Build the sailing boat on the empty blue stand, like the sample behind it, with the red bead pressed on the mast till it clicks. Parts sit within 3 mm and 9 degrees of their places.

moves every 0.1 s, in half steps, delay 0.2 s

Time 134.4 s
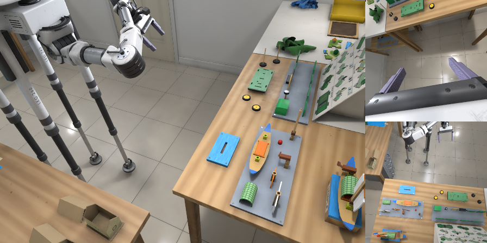C543 R461631528559581497471518406110e445607445

hold
B504500500
B513500499
B527499498
B541499497
B552499496
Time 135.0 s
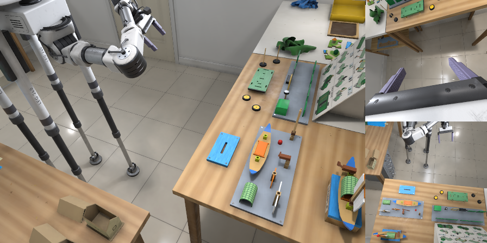C543 R464630527559581497471518406110e446607444

B560499495
B564498495
B565498495
B563498495
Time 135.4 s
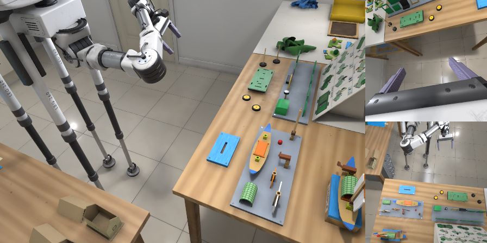C543 R485630516559581496470518406110e464607435

B559499495
B551499496
B540499497
B527499498
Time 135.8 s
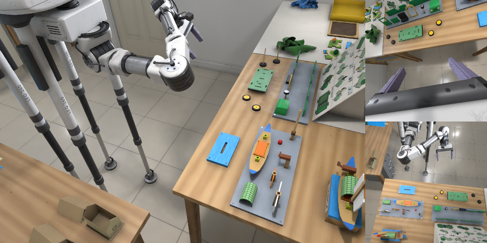C543 R508631503558581495468518407110e487607421

B513500499
hold
hold
hold
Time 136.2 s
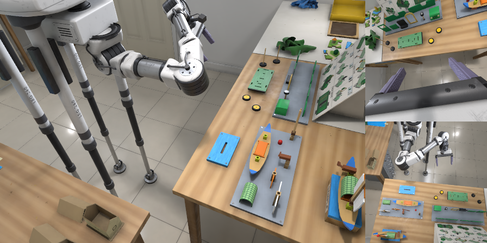C543 R518631498558581495468518407110e498607415

hold
hold
hold
hold
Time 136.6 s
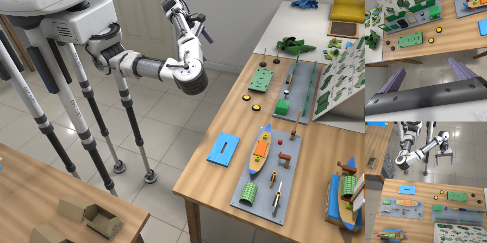C543 R517631498559581495468518407110e497607415

R504502499
R510504493
R524508482501502502500e484502476
R539514471e473500460
R555520456501504502500e462498451
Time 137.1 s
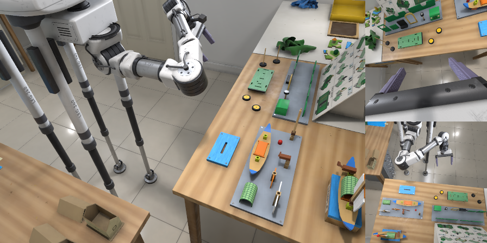C543 R518631497558581495468518407110e497608415

R569526439501504502500e450500440
R579532419500506500500e439504433
R586534398497506499500e429504428
R587540375497506497500e417504427
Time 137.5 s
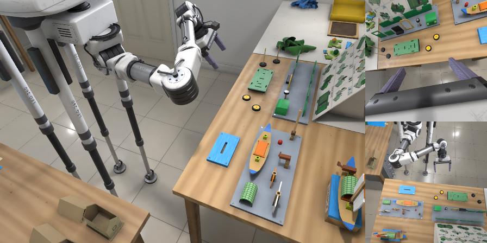C543 R531636487557582494465517408110e490608405

R583542351494506495500e403504423
R575544330492506494500e396504430
R561544318489506493500e392506437
R544544310487506492500e391508446
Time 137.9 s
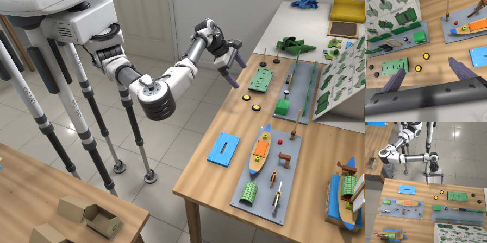C543 R548644459558581489461515409110e473608390

R524542308485506492500e395506457
R506540316486506494500e402504468
R492536333486504496500e408506474
R483530357486504496500e419502481
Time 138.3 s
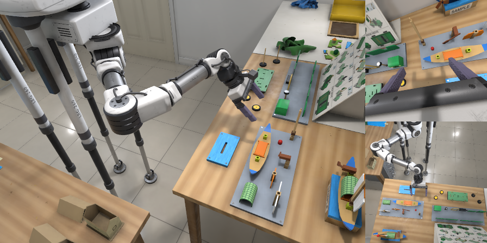C543 R556654416561576478457508410110e446610377

R479526385487504498500
R481520418489502499500
R489508451
R493504479
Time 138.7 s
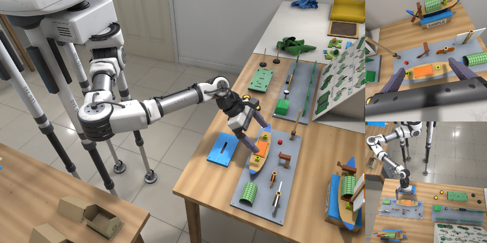C543 R552659392562573470455501410110e434610375

hold
hold
hold
hold
hold
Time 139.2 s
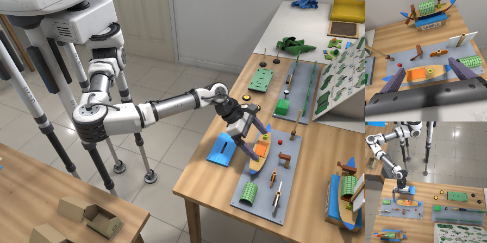C543 R551660388562572469456500410110e431611374

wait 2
R500508500500502500460
R499516498500502500460
R501524496500500500460
R501526496
R501530496500500500460
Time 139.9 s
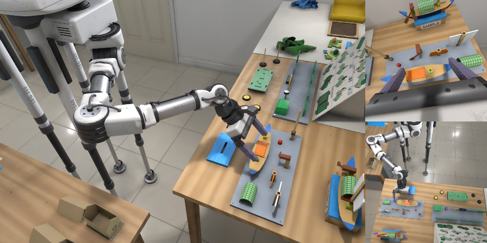C543 R551662388562572469455500411105e431612374

R501532496500502500460
R499538498500500500460
R500542500501500502470
R499536498
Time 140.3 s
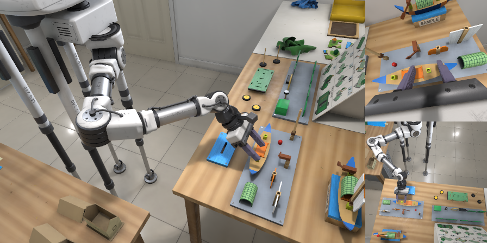C543 R551669387561572469454500411047e431615374

R500526500
R498514501
R500504500
hold
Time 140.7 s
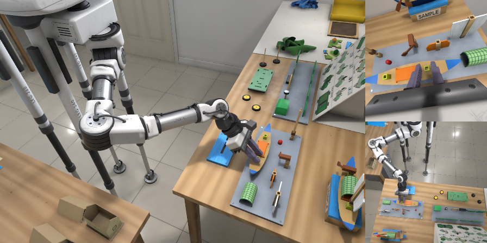C543 R551676387561573469455500411024e432620375

R500500500500500500476
hold
hold
hold
hold
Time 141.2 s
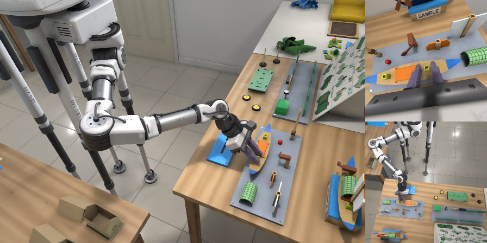C543 R551676387561573469455500411021e431620375

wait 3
R500494500
R500488500
R500478500
R498470501
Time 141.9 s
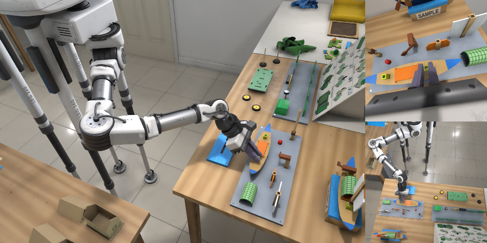C543 R551675387561573469454500411012e431620375

R487462504
R469460509
R441468518
R418480526
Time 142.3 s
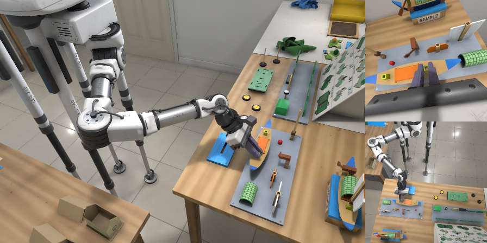C543 R550670387561573469455500411012e430616374

R404488530
R403496530
R414504527
R431512521
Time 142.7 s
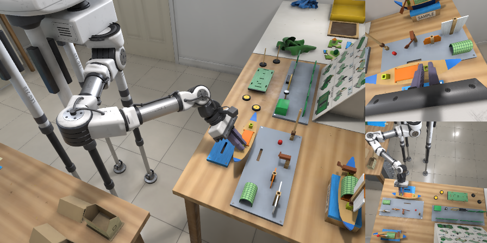C543 R535664392561573469455500411012e417613374

R458522513
R481530506
R496528501
R500522500
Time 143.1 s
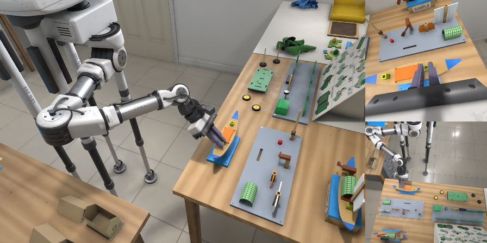C543 R520666397561573469455500411012e404614376

R500512500
hold
R500500500
hold
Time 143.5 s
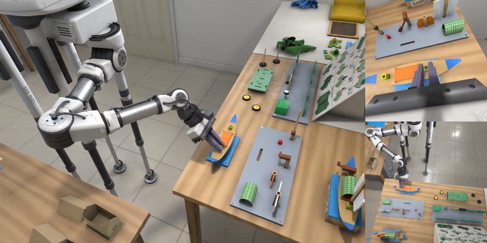C543 R520671397561573469454500411012e404617376

hold
R500504500
R499508498
R499510498
R499510498
R500510500
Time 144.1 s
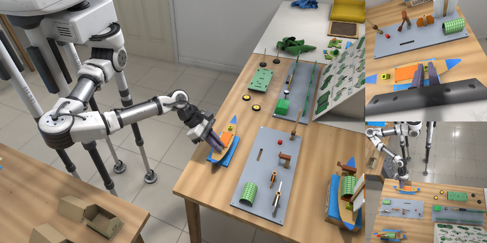C543 R520672397561573469454500411012e404618376

R500510500
R500510500
R500508500
hold
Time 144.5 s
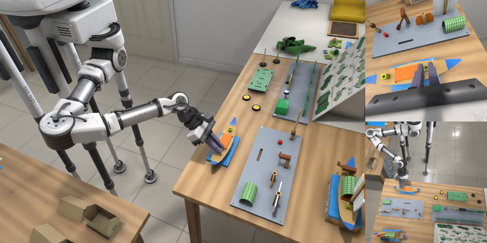C543 R520674397561573469454500411012e404619376

R500502500
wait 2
R500500500499500498510
R500500500499500498509
hold
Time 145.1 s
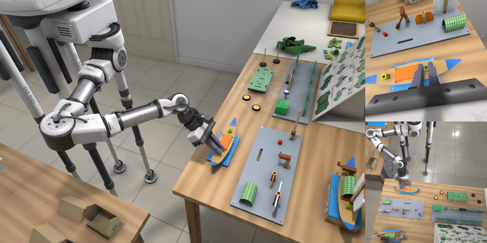C543 R520675397561573469454500411012e404620376

hold
R500498500
R500482500
R501466497
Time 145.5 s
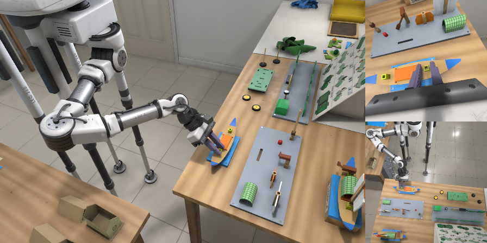C543 R520675397562572469454500411021e403620376

R507456487
R515456468500500500540
R528466441500500500540
R540478419498498501540
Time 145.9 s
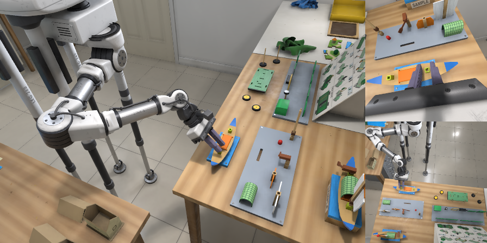C543 R520670396562572469455500411021e403616376

R546492404499498498540
R548500399499500498540
R546508400499500498540
R548514404497500499529
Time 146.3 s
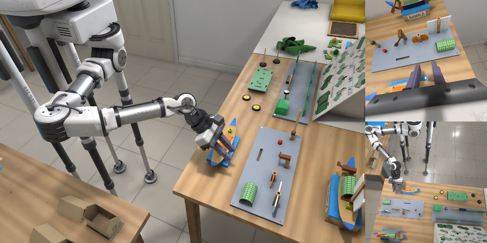C543 R528664380562572469455500411035e405610375

R542524412
R534534429
R519536454
R508530479
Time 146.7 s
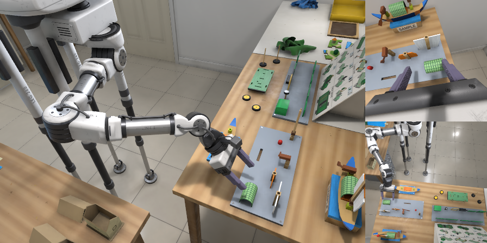C543 R537667360562572469455500411078e412610374

R503518495
R502508499500498500500
hold
hold
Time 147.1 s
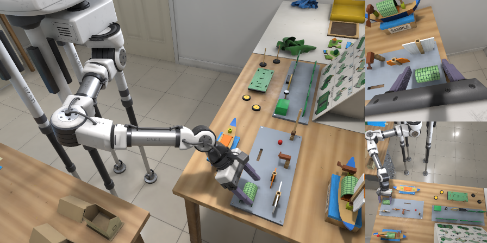C543 R540673354562572469455500411078e415614374

R499508503500502500500
R501518502
R501526502
R501528502502502499500
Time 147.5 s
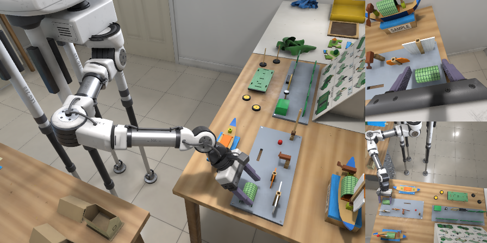C543 R540674354563572469456500410078e415614374

R500526500
R500522500
R500512500
hold
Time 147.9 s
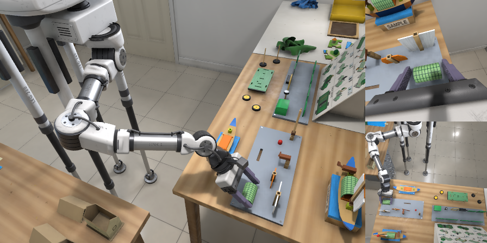C543 R540679355562572469455501411078e415618374

hold
R500500500500500500480
hold
hold
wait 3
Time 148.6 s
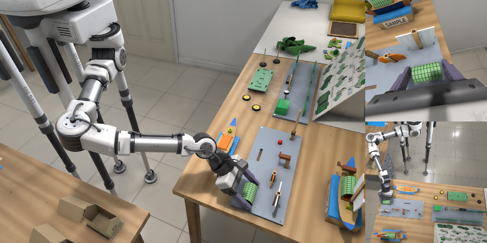C543 R540681355562572469455501411077e416619374

hold
R500500500500500500495
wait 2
R499488503
R498472507
R493456531503500503500
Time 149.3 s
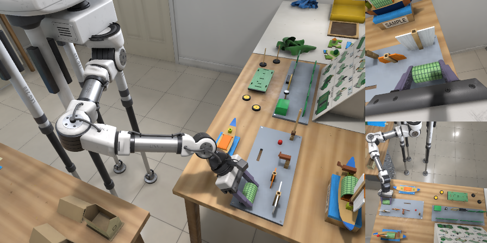C543 R540681355562572469455501411063e416619374

R487450560506500505500
R482454589508500506500
R478464605511500507500
R479470613511500507500
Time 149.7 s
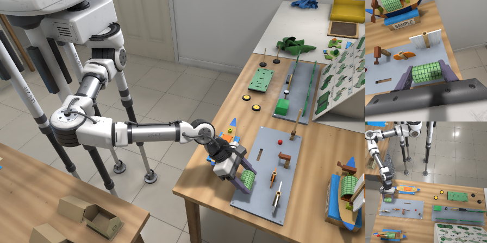C543 R538671366560574471454502411062e414612374

R477476616511500507500
R477480616513498508500
R479484613513498508500
R481492600511500507500
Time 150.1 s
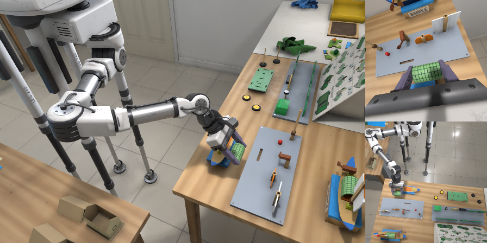C543 R533666387557578476454506411062e414609374

R484502583508500506500
R491518551
R495530525503500501500
R498534507
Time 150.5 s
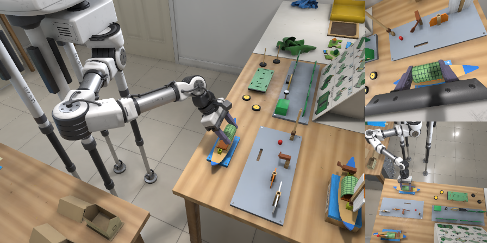C543 R530665407553582482454510412062e420608374

R501528502
R500514500
R500504500
hold
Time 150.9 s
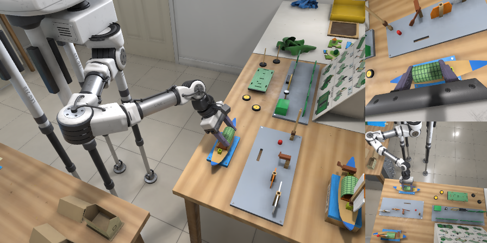C543 R530671408553583482454511412062e420611374

hold
hold
hold
R499500498
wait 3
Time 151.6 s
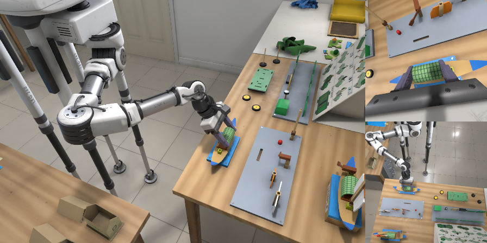C543 R529671407553583482454511412062e420612374

R500506500
R500510500
R500512500
R498512501
R496510501
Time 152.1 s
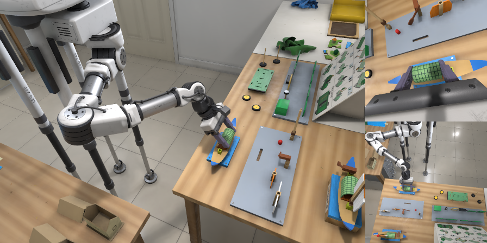C543 R529672407553583482454511412062e420612374

R494504502499500498500
R494500502495502491500
R494500502491502484500
R495502497489502478500
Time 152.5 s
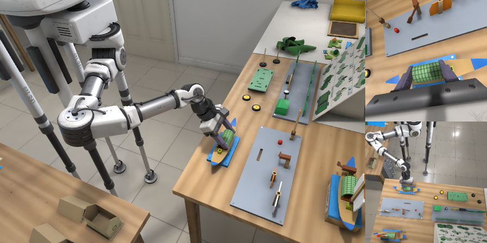C543 R529674408554582482454511412062e420614374

R495502497487500479500
R497504499482500491500
R501508502480500504500
R503506501485500507500
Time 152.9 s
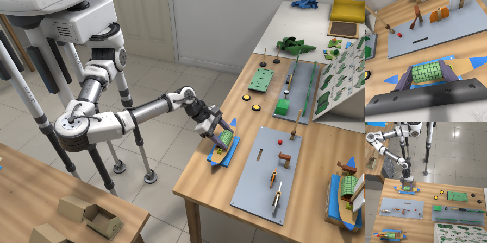C543 R528674407565572474455509411062e414620374

hold
hold
hold
hold
R500502500
